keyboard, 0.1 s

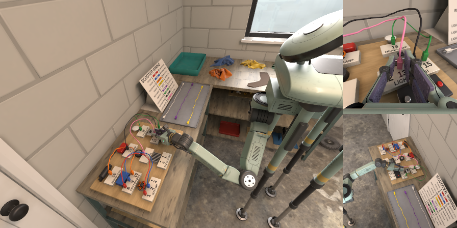R -135 744 704, -71 34 62, 66 1 75, 20. Base. Camera 812, -3 64 76, 100 5 0

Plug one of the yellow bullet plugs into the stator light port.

> d5 r2 s5
